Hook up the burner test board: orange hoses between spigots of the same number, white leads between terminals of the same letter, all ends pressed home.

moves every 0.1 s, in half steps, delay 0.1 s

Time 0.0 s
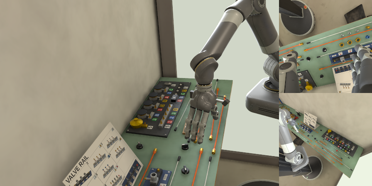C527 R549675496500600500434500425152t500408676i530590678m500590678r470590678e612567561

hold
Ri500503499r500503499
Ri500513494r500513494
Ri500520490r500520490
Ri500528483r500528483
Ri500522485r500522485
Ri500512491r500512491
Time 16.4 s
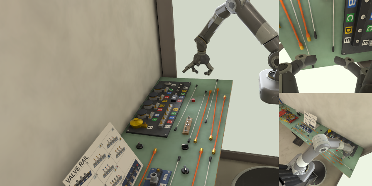C527 R586721729500598521416488553044t500465658i530625657m500532660r470623659e622589654

R478542561505524507500
R485536542503516505500
R490530528505510504500
R495518513
hold
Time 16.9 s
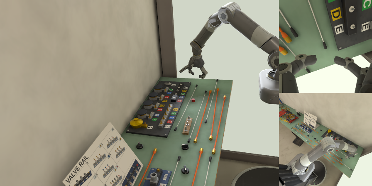C527 R581731742500597524428483567044t500465658i530625657m500532660r470623659e617600660

hold
hold
R500500500
hold
R501516502t500507500m500495500r500502498
R501546504
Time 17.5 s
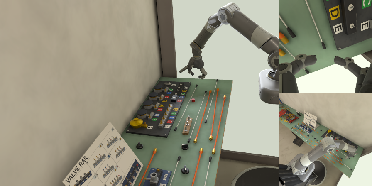C527 R581731743499597525427482567044t500465658i530625657m500532660r470623659e617600660

R500570507502500499500m500495500
R498576508t500504500m500495500
R500568507502498499500m500495500
R501556509t500502500m500495500
R500540510t500503500m500495500
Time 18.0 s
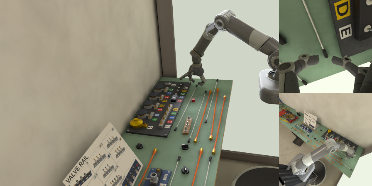C527 R581750745500597525427483566029t500472658i530625657m500524660r470622660e612614666

R500524507t500503500m500495500
R501510504t500504500m500495500
Rt500503500m500495500
R500504500t500503501m500495500
R500504500t500503501m500495500
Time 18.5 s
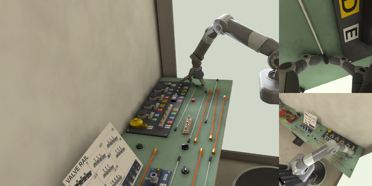C527 R581754746500597525427483566017t500477657i530625657m500517660r470622660e612616667

Rt500503501m500495500
Rt500504501m500495500
Rt500504500m500495500
Rt500504501m500495500
Rt500500499i500500501m500498499
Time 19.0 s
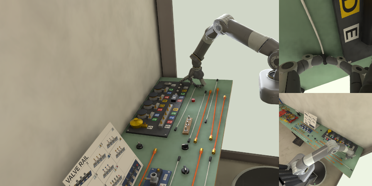C527 R581754746500597525427483566006t500482658i530625657m500511661r470622660e612616667

Rt500501499i500496504m500495497r500500499
Ri500493506m500495496r500498502
R501498502t500503499i500495504m500494496
R504490502t500504499m500493496
R506480505i500497502
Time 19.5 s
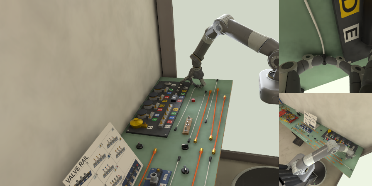C527 R581754746500597525427483566005t500481657i530619662m500510660r470618663e612616667

R508470509t500505498i500496503m500492496
R508466509i500494504m500491496r500499500
R506468508t500506497i500494504m500490495r500498501
R503480505t500507497i500495504r500498501
Rt500508496i500496503m500489494r500501499
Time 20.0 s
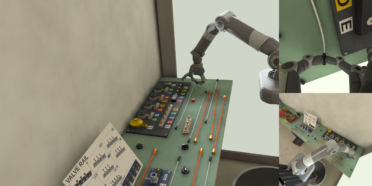C527 R583746748500597526427482566005t500481658i530613666m500510660r470613666e615611667

Ri500496503m500488493r500503498
R500500500
Rt500509495i500496502m500486492r500503498
R503500508499498498500
R509504523498496497500t500510494i500496502m500485491r500499501
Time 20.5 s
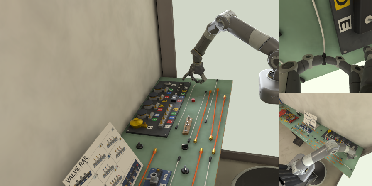C527 R583746749500597525427483566005t500482658i530607670m500510660r470614666e615611667

R516508542495492496500
R522510557494488495500t500511494i500497502m500484490r500498501
R523514562493486493500i500497502m500483490
R519520557492488496500t500512493i500498501m500482489r500499501
R517524542495492496500i500501500r500497502
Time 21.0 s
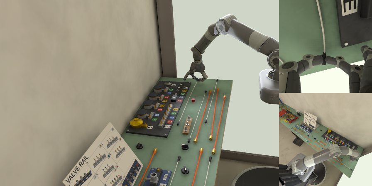C527 R588749762503598520420491559005t500482658i530603672m500510661r470612667e621624678

R510528522499494498500t500513493i500502499m500481488r500497502
R500522507t500513492i500501500m500480487r500499500
R498510501500500500500t500514492i500497501r500497502
Rt500514491m500479486r500495503
Rm500478485
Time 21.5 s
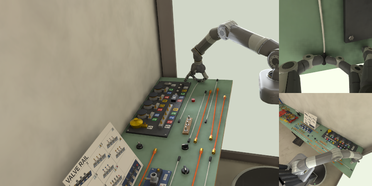C527 R589754767503598518418492556004t500482659i530605671m500510661r470609669e622630680

Rt500515491r500498501
Rt500508496i500498501m500488493r500501499
Rt500500499i500500501m500499500r500503499
Rt500498500i500500501m500501500r500502499
Rt500497500i500499500m500503500
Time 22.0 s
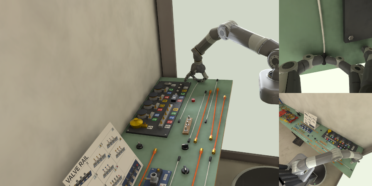C527 R589754767503598518418492556005t500482658i530606671m500510661r470608670e622630680

Rt500496500m500505500
Rt500492500i500503498m500511500r500505496
Rt500485501i500507496m500517499r500511492
Rt500485500i500514490m500518499r500513490
Rt500491501i500516487r500512491
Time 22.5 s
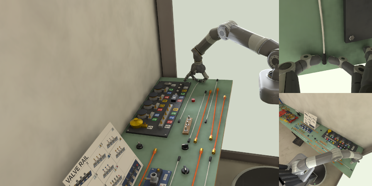C527 R590754766504598518418492556028t500471659i530611667m500523660r470614666e622630680

Rt500495500i500511491r500508494
Rt500499500r500505496
Rt500500499
R499490498
R499476496
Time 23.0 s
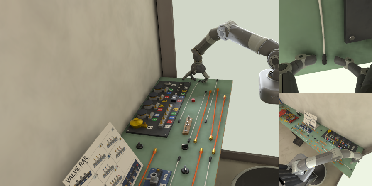C527 R589754766504598518418493556044t500465658i530624657m500533660r470624658e622630680

R499458491
R498444489
R497438488
R497440488
R499450491
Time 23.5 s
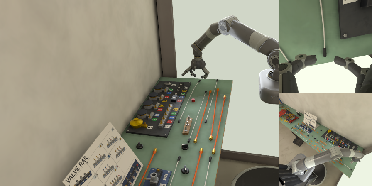C527 R589740764504598519418492556044t500465658i530624657m500533660r470624657e622617676

R500462493
R499476496
hold
hold
hold
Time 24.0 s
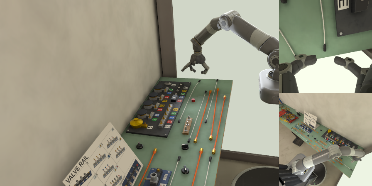C527 R589733762504598518418493556044t500465658i530624657m500533660r470624657e623613674

hold
R502528503502496499500t500506500m500496500
R504558509503494498500t500507500m500495500
R503572512505494497500m500495500
R503568512505494497500t500504500m500495500
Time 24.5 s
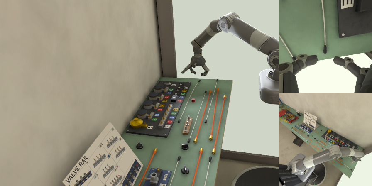C527 R589741764505598520416493554036t500470658i530625657m500529660r470624657e621620677

R504558509t500503500m500495500
R504548509m500495500
R503532508501498502500t500503500m500495500
R502518503t500503500m500495500
Rt500503500m500495500
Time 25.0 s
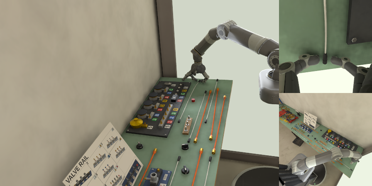C527 R590755766505598521414493551025t500474657i530624657m500522660r470624657e621629679

R497504499t500503500m500495500
Rt500503500m500495500
Rt500503500m500495500
Rt500504501m500495500
Rt500504501m500495500
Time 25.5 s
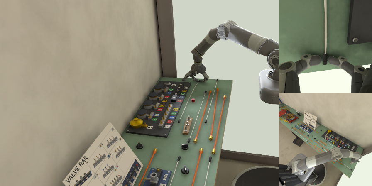C527 R590755767505598522414493551014t500478657i530624657m500515660r470624657e621629679

Rt500504501m500495500
Rt500504500m500495500
Rt500501500m500499500
Rt500501499i500499501m500497498r500499500
R500502500t500501499i500496504m500495497r500497503
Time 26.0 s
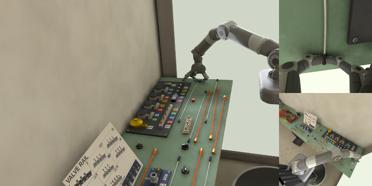C527 R590755767505598522414493551006t500481657i530624657m500511661r470624657e621629679

R500492500t500503499i500495505m500494497r500496503
R499478498i500493506r500493506
R499460498
R501444497t500504499i500495504m500493497r500492506
R502428496i500492506r500492506
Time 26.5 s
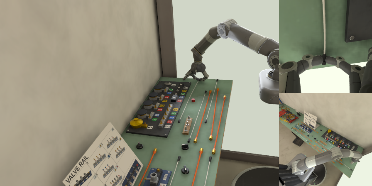C527 R590749766505597522414493551005t500481657i530617664m500510660r470617664e622623678

R505414494t500505498i500492506r500492505
R508400490500502500500i500492505m500492496r500492505
R507390488t500506497i500495503m500491494r500492505
R507384486500504500500t500507497i500495503m500489494r500492505
R507382486501506502500i500494503m500488493r500493504
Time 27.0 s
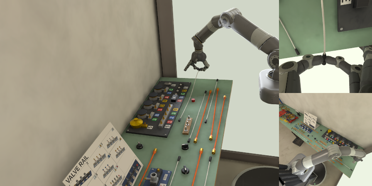C527 R591722764504597523415492552004t500482658i530607670m500510660r470605672e626603670

R507380486503508505500t500508496r500497502
R507380486506512508500t500508496m500487492r500499500
R509382484508520512500i500496502m500486492
R509384484510526515500t500509495i500496502m500486491
R502388482513530523500i500496502m500485491r500497501
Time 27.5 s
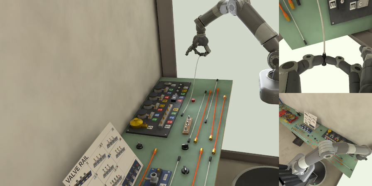C527 R594689760499596529424481562003t500482658i530600674m500509660r470600674e633583656

R493404478515536529500
R473460478515538529500i500497501r500496502
R448520477514536531500
R443552481514536531500
R453554484515538533500
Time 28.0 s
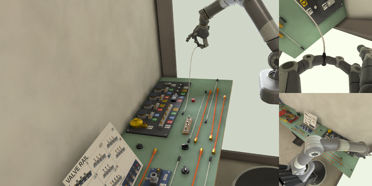C527 R586677755486589544457454578003t500482658i530595676m500509660r470596676e634574643

R460550484515536536500
R461550485513534537500
R462550487511534538500
R464546486511532538500
R467542486511532538500
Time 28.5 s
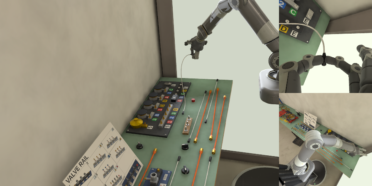C527 R574691751475575561505438578003t500482658i530595676m500509660r470596676e623578638

R468540488513532540500
R468542488511530541500
R468540488511530541500
R470538489512530543500
R468540488512528543500
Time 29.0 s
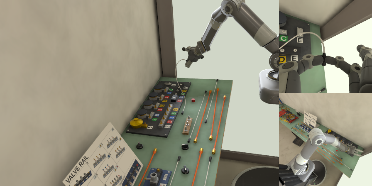C527 R565701748470557576551442563003t500482658i530595676m500509660r470595676e613587640

R472540490510526544500
R473540492510524544500
R476542492512524545500
R474544491512522545500
R477546491512520545500
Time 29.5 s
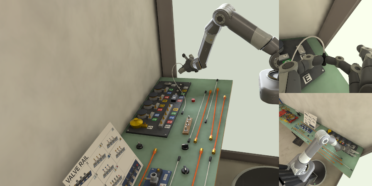C527 R558712746471537589585467541003t500482658i530595676m500509660r470595676e602602645

R481544494513518547500
R484544494512516543500
R487544495510512537500
R488548496506508523500
R487552499503502508500
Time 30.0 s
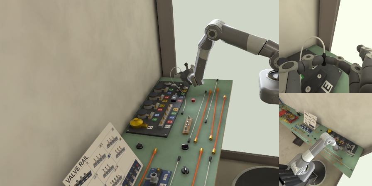C527 R553725744475517595597499526003t500482658i530595676m500509660r470595676e593623648

R491544501t500508496i500499500m500487493r500499500
R497532502t500505497i500499501m500492495r500498501
R499516503t500505498m500493496
hold
hold
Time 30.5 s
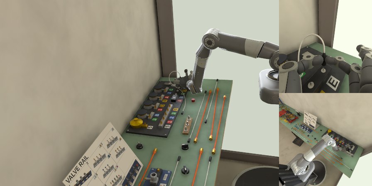C527 R552733745475516595597501525003t500482658i530594677m500509661r470594677e591631649

Rr500501499
R500502500500498500500
R501504502502484503500
R504508502506470505500
R506508501508464504500t500505497i500500499m500492495
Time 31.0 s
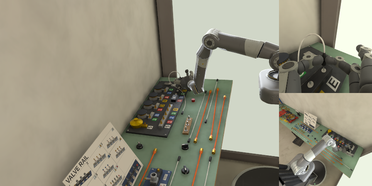C527 R552734745464513592593502536003t500482658i530594677m500509661r470595676e592632651

R503508501508462504500t500506497m500491495
R501510502506462505500t500507496i500501499m500489494
R504512502506462505500t500508496m500488493
R502510503508462504500t500509495m500487492
R501508502506464505500m500485491
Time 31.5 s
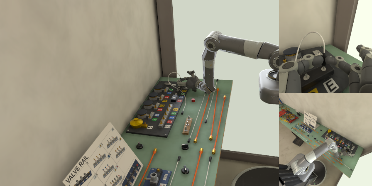C527 R551737745434506575575502566003t500482658i530595676m500509661r470595676e597640661

R499508503505478504500
R498506504503492501500
R497506502500498500500t500507496i500499501m500489494r500499501
R498504504t500504497m500493496
R499506503
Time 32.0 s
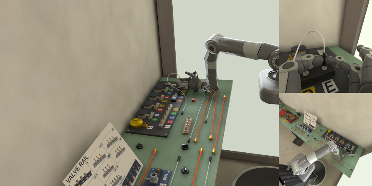C527 R551739745426503567568502574003t500482658i530594677m500509661r470594677e600644664

R500508500
R500508500
R501508502t500505497i500501499m500492495r500501499
R502510499t500506497m500491495
Rt500507496m500490494
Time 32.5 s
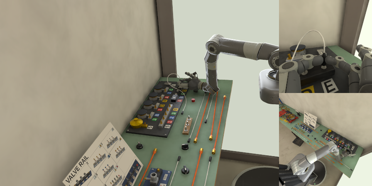C527 R551740746426503567568502574004t500482658i530594676m500509661r470594676e600646665

R501508497t500508496m500488493
R499506498t500509495m500487492
Rt500510495m500485491
hold
hold
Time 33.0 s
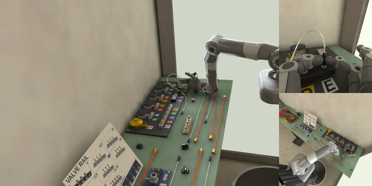C527 R551740746426503568568502574003t500482658i530595676m500509661r470595676e600646665

hold
hold
hold
R499502498t500506497m500491495
R500500500t500501499m500498499
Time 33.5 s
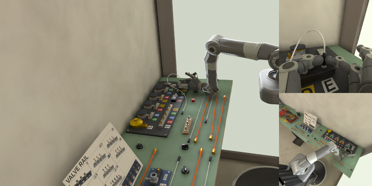C527 R551740746426503568568502574003t500483658i530595676m500509661r470595676e600646664

Rt500499500m500501500
R500500500499500498500t500497500m500503500
R498500501490500490500t500496500m500504500
R497496502481500479500t500493500i500505498m500509500r500505498e478448464
R497494499478502474500t500491500i500517491m500511500r500517491
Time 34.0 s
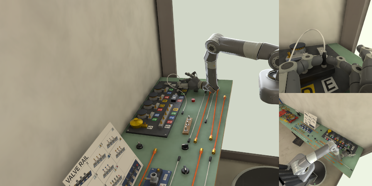C527 R550740746427514567568502574012t500479658i530596676m500514661r470596676e598640661

R497494499476502472500t500495499i500520489m500508499r500520489
R498494501476502472500t500500499i500519488r500519488
R498494501476502472500t500502500i500514489r500514489
R497496499475502471500i500510492r500509492
R498494501475502471500r500506495
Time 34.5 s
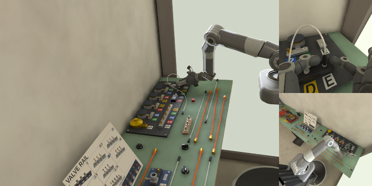C527 R550740746436546561569501572023t500475658i530621660m500522660r470621660e595624652

R498494501476500472500t500501500i500503497r500504497e509454484
R498496501476500472500
R498498501478502471500i500501499e535454520
R498496501479502473500
R499494503486500483500
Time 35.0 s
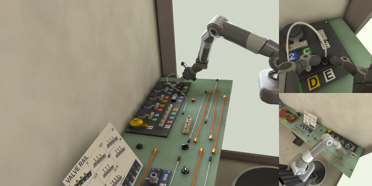C527 R550740746451572549570499571022t500476658i530625657m500522660r470625657e602612654

Re527486522
hold
hold
hold
hold
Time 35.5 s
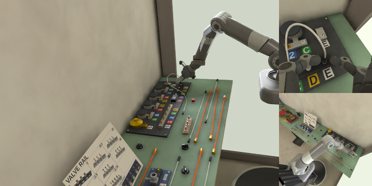C527 R550739746453575547570498572022t500476658i530625657m500522660r470625657e606610657

hold
R499500498
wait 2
R499504498494500495500t500502500m500498500
R499506498488500489500t500505500m500495500e554488551
R501500504489502488500e579490570
R500492507493500493500t500504500m500495500
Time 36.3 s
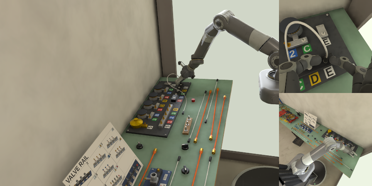C527 R549740746459580543570498571015t500479658i530625657m500518660r470625657e615609666

Rt500503500m500495500
Rt500503500m500495500
R498502497500500500500t500504500m500495500
Rt500504500m500500499
Rt500505496i500498502m500490494r500499501
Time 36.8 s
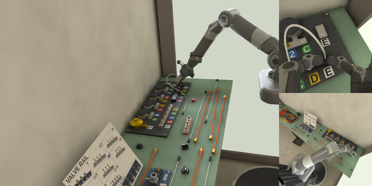C527 R549739746459581542570498572007t500483658i530625657m500513660r470625657e620608669

Rt500514490i500494505m500475483r500496504
Rt500522483i500493506m500464470r500492507
Rt500523483i500493506m500463469r500491507
Rt500524483i500492506m500462469r500492507
Ri500492506r500492506
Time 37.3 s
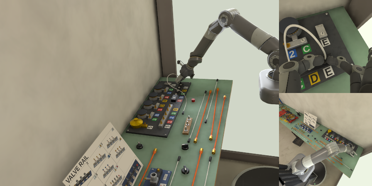C527 R549739746459581542570498572004t500484657i530617664m500512660r470615665e620608669

R499492498t500524482i500492506m500462468r500492505
R499480498i500492505r500492505
R494464502501498502500
R490456507504498502500m500462467r500493504
R473464521506494505500i500495503r500493504
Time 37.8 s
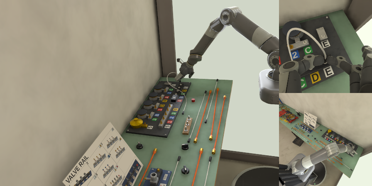C527 R548733747458580543569498572004t500484658i530605671m500512660r470605671e623605669

R450478534510490508500i500494503
R442494547512490511500e468538503
R436506544513490513500i500496502r500497501e453550495
R445518537511492509500i500496502e460556501
R458524534509496506500e473554506
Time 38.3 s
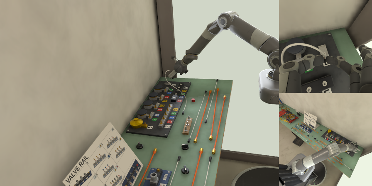C527 R533732757448572546563496578004t500484658i530599675m500512660r470598675e618615672

R475528524r500497501e477546506
R490528510501498502500e479530497
R496518501e484516494
Re491506494
Re496502498
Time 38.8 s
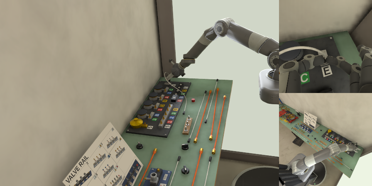C527 R529737760446570546562495579004t500484658i530597676m500512660r470595676e615623672

Re499500498
Re499500498
Re500500500
Re497500499
Re500500500
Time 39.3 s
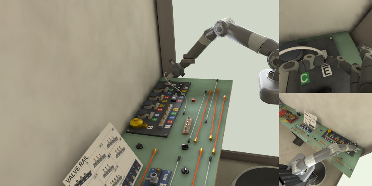C527 R529737760446570547562495579004t500484658i530597676m500512660r470595676e614622672

Re501500502
Re500500500
Re500500500
Re500500500
Re500500500
hold
